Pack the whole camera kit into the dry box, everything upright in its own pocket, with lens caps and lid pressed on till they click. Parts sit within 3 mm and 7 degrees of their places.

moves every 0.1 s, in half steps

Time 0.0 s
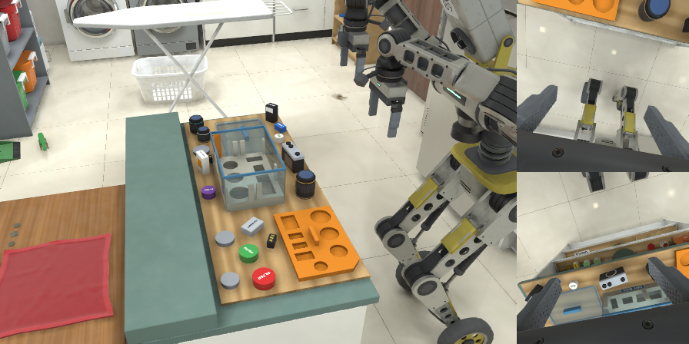C534 R565638585500600500520500402110e594595650 L577649523500600500479500598110e623605469

hold
B503500504
B511500515
B522501529
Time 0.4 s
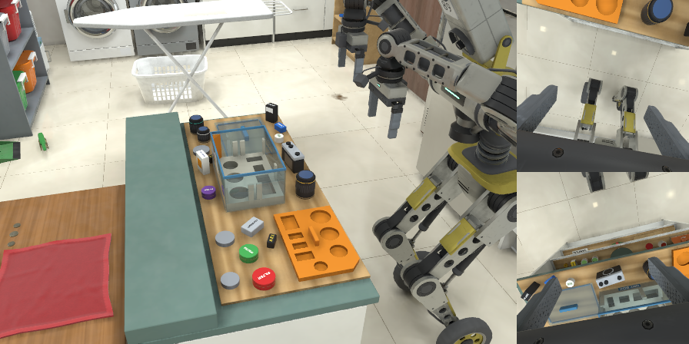C534 R562637581500600500523500403110e591595648 L576648520500600500476500597110e623605468

B532501543
R498502496 L498502496 B541502554
B548502563
B552503568
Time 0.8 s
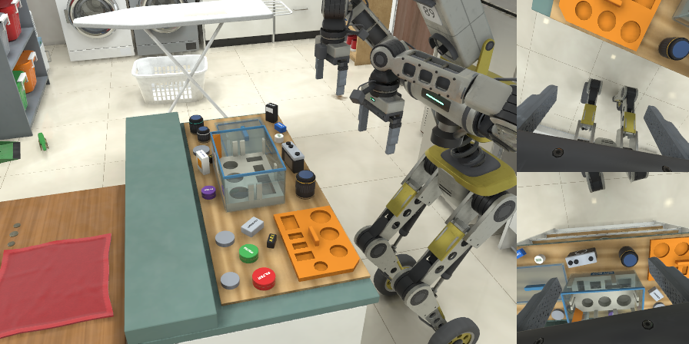C534 R544638558500600500540500408110e563595631 L568648500500600500460500592110e624605457

B553504571
L503500499 B553504571
R501498498 B551503568
B546503562
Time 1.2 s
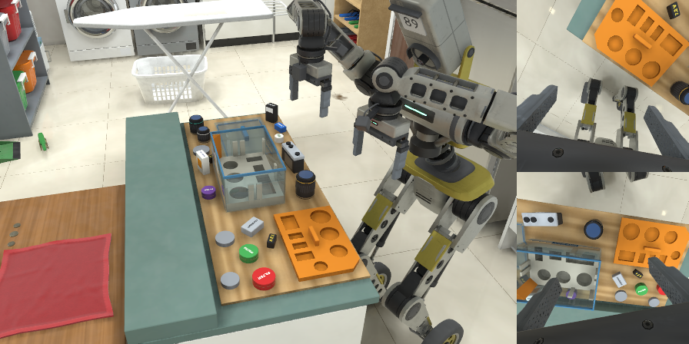C534 R529638529500600500556500417110e531595600 L564649476500600500443500582110e627605444

B539502553
B530501541
R501500503 L499498502 B520501527
B509501513
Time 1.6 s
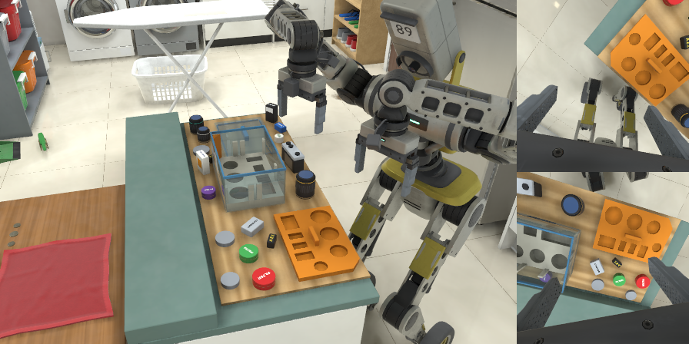C534 R522638506500600500567500426110e515595578 L563649459500600500433500574110e631605436

L501500503
R502498504
hold
hold
hold
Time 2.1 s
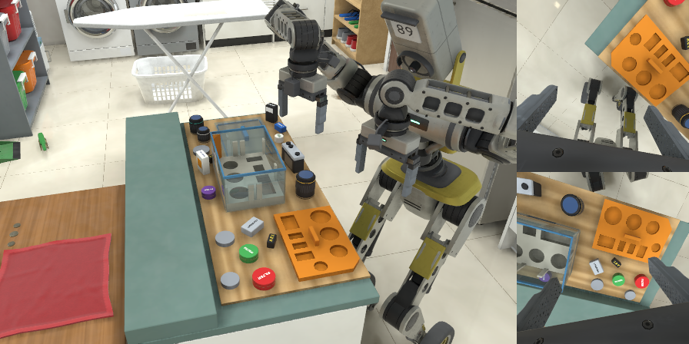C534 R523637507500600500567500426110e515595578 L564649460500600500433500574110e631605436

hold
R486518496500502500460
R470540487500506500500
R457560481500514500500
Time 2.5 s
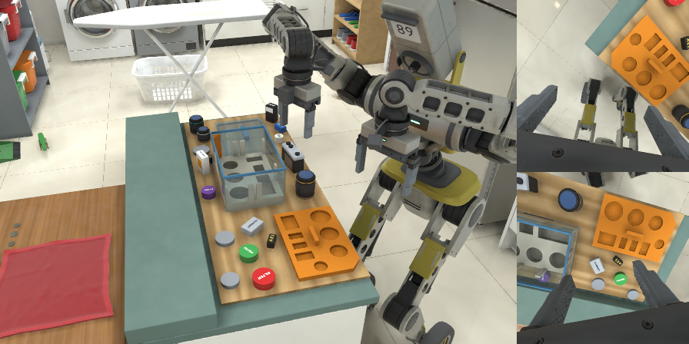C534 R518643505500600500565500424070e513597577 L564649459500600500433500574110e631605436

R450570478500524500500
R445574478500532500500e483522482
R443576477500536500500e486520481
R445576475499538502500
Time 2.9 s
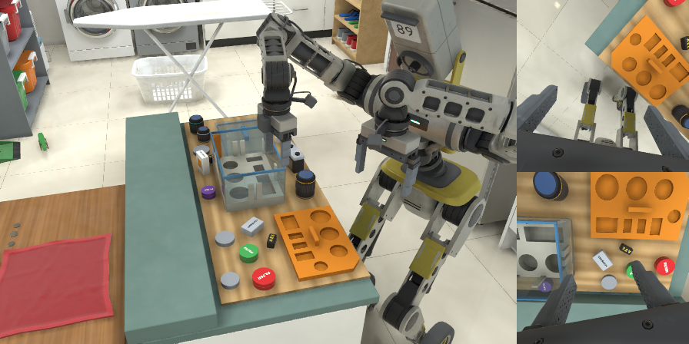C534 R506660500500600500544500410070e509602572 L564649459500600500433500574110e631605436

R443576477499538502500
R445576478500538500500
R445576478500538500500
R445576475499536502500
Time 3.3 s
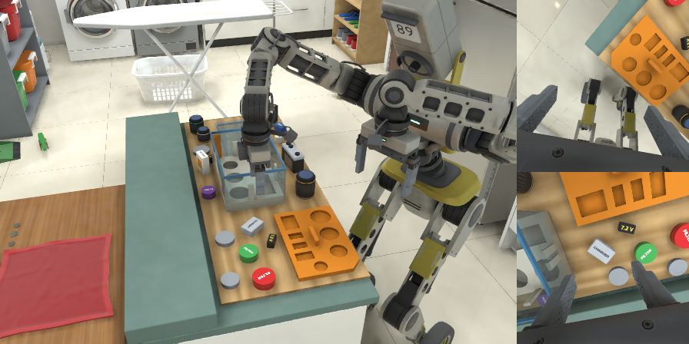C534 R494677495501600501516500401070e505610566 L564649459500600500433500574110e631605436

R445576475499536502500
R443576477499538502500e484554466
R445576478499536502500e487554465
R446574476498532499500
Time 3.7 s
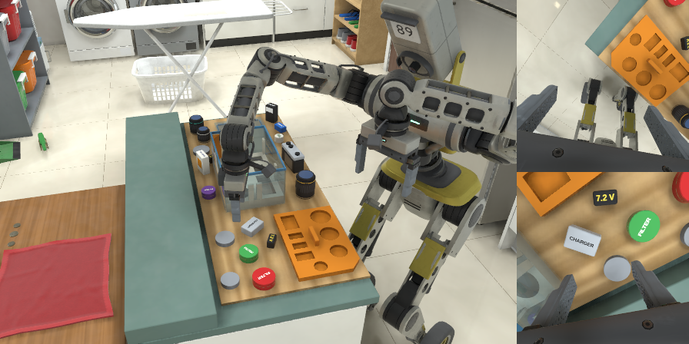C534 R482694489500600500488500401070e502621557 L564648459500600500433500574110e631605436

R450568478498526499500
R459556482499516502500
R470540487
R486520493
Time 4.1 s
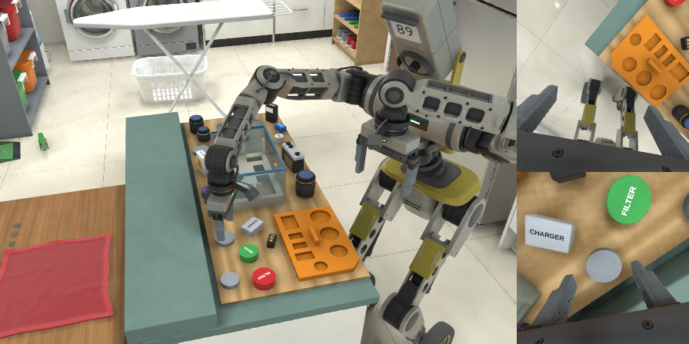C534 R474705486500600500478500402070e502631550 L564649459500600500433500574110e631605436

hold
hold
hold
R497520501
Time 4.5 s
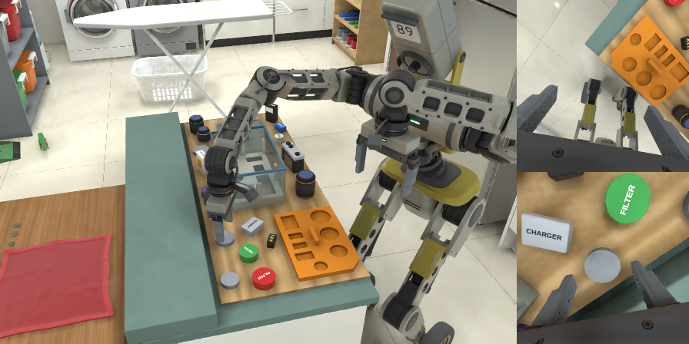C534 R473706486500600500478500402070e502631550 L564649459500600500433500574110e631605436

R497540501e496528499
R500542500e496530499
R500530500500502500468e498520499
R500516500e499510497
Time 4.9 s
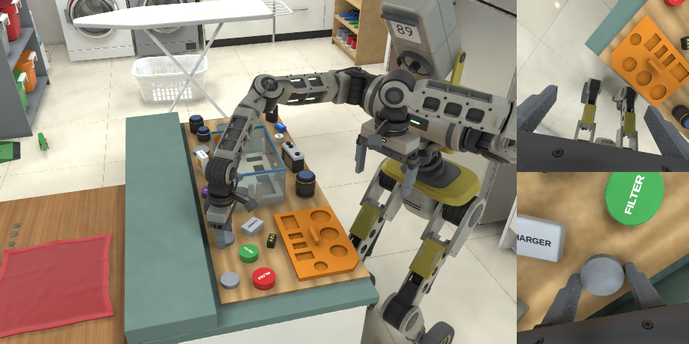C534 R473713486500600500477500403051e501637549 L564649459500600500433500574110e631605436

Re499506502
hold
R500498500
R500476500
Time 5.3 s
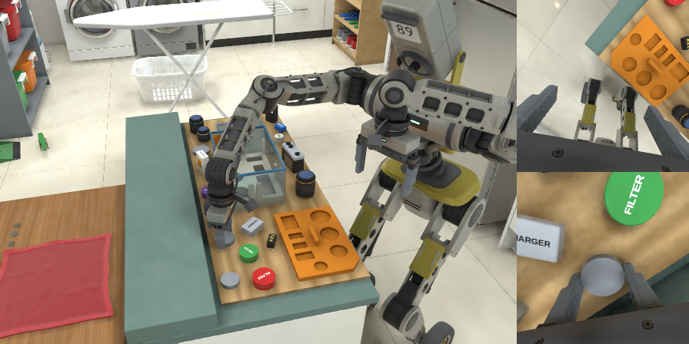C534 R473713486500600500478500403051e501637549 L564649459500600500433500574110e631605436

R500448500
R501422503
R498406506
R496400517500504500500
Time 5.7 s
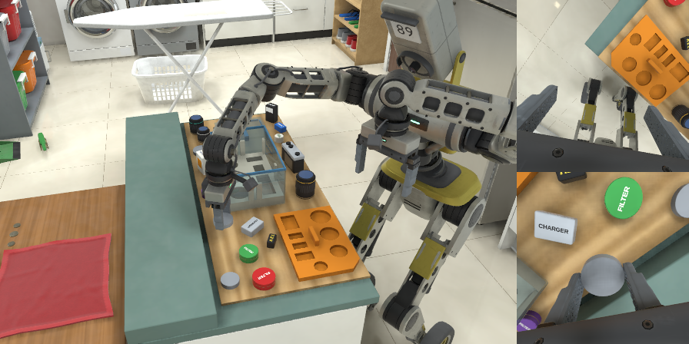C534 R473695487500600500477499403051e501630552 L564649459500600500433500574110e631605436

R493404532501508498500e503448531
R488420554501516498500e501450549
R483438573500526500500
R480458588500536500500
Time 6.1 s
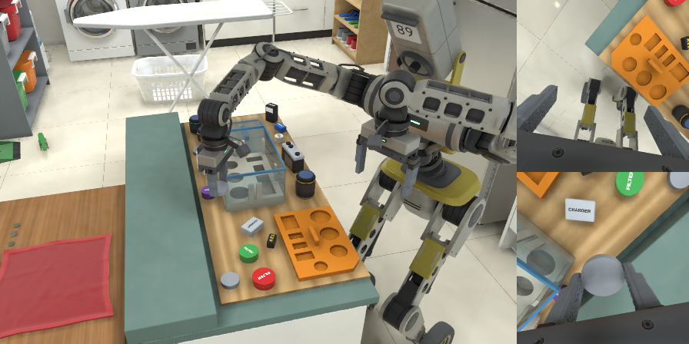C534 R470679500500600499462499407051e501619563 L564649459500600500433500574110e631605436

R479474597501542498500
R478488598501544498500e492504588
R477492600500544500500e495510588
R477492600500544500500e503508586
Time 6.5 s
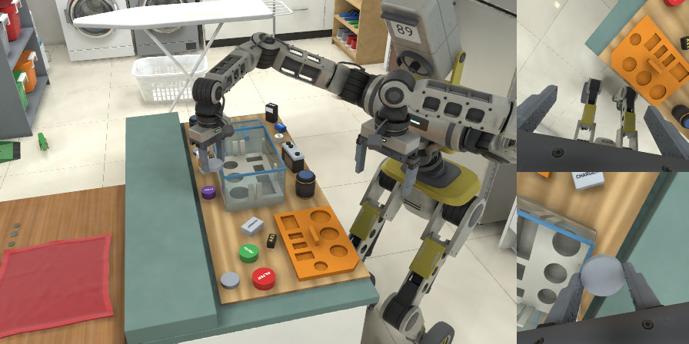C534 R465676522500600499434499425051e500619583 L564649459500600500433500574110e631605436

R478492601501544498500e505518583
R477494600503544499500e507526577
R477494600502546501500
R477494600500546500500
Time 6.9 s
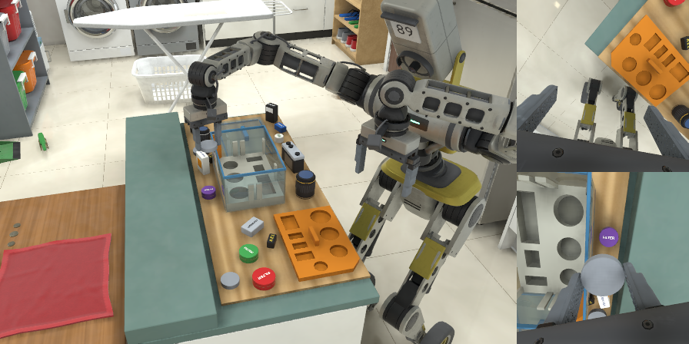C534 R460674544500600499412499452051e501623601 L564649459500600500433500574110e631605436

R478496601501544498500
R477500600501544498500
R477504600502544501500
R477510600502544501500
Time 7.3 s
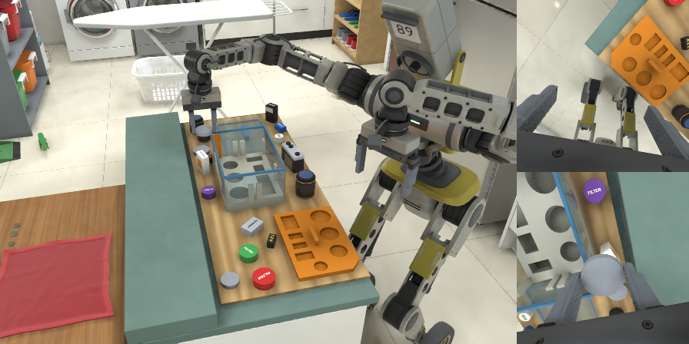C534 R454674566500600500401500485051e505629614 L564649459500600500433500574110e631605436

R478514598500544500500
R476520597500544500500
R478524598502544501500
R479528597502546501500
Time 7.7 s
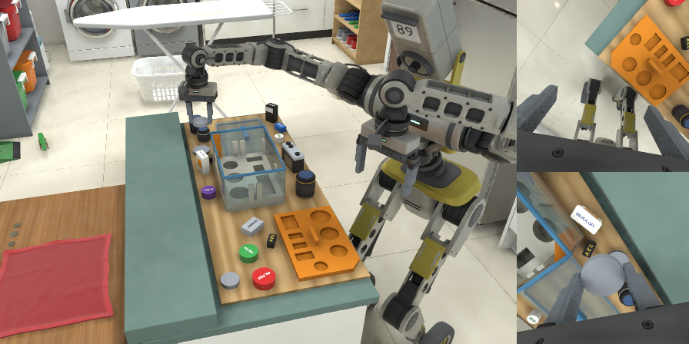C534 R450678585500600499401500514051e510637624 L564649459500600500433500574110e631605436

R477530595500546500500
R477530595501544498500
R477530595503544499500
R478530594502542501500
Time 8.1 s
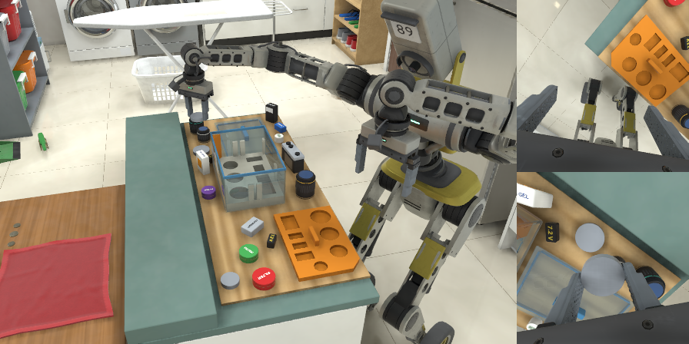C534 R445685607501600500412501548051e513642628 L564649459500600500433500574110e631605436

R479532597502536501500
R478532594500528500500
R479528589500520500500
R481522572502512501500
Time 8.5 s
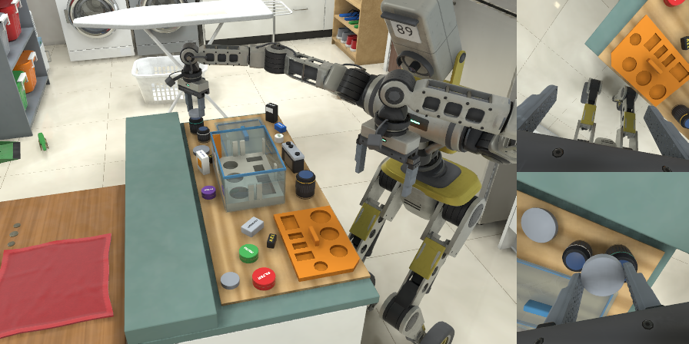C534 R440692629501600499426501567051e512642627 L564649459500600500433500574110e631605436

R488516550
R493508524
hold
R498500499
hold
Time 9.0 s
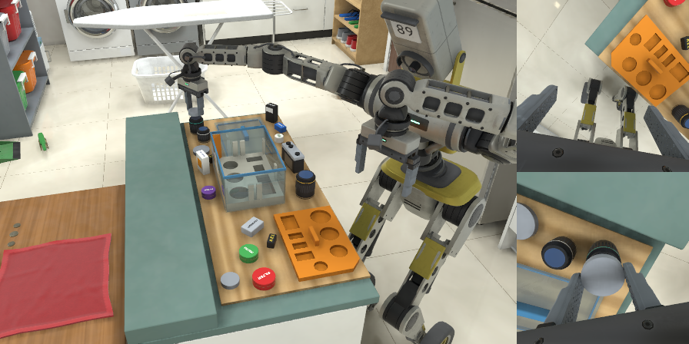C534 R439694634500600500426500568051e510641624 L564649459500600500433500574110e631605436

R500502500
R500512500
R499522502
R499524502
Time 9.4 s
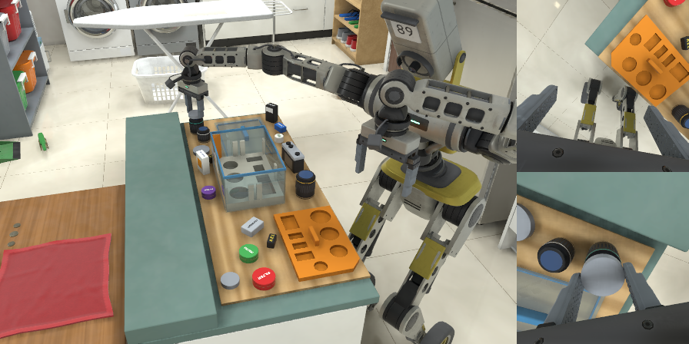C534 R438697634500600500426500568051e510642624 L564649459500600500433500574110e631605436

R500518500
R500516500
R500518500
R500524500
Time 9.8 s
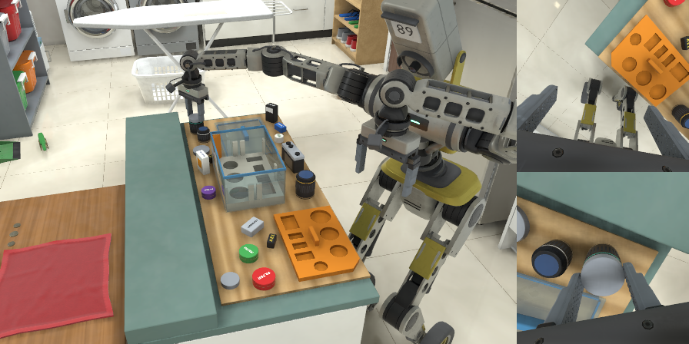C534 R438700634500600500426500568051e510643624 L564649459500600500433500574110e631605436

R500530500
R500520500
R500504500
R500484500498500499500
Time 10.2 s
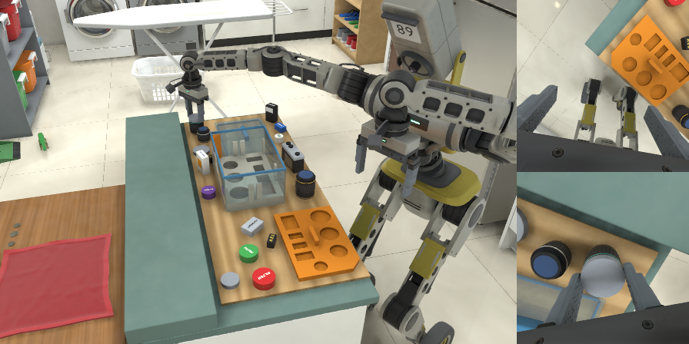C534 R438701634500600500427500568051e510643624 L564649459500600500433500574110e631605436

R500468500
R503470499
hold
R500496500
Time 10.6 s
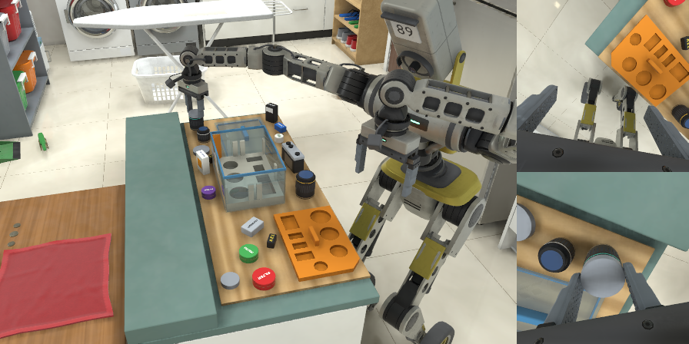C534 R439696634500600500427500568051e510642625 L564649459500600500433500574110e631605436

hold
hold
hold
R499474497
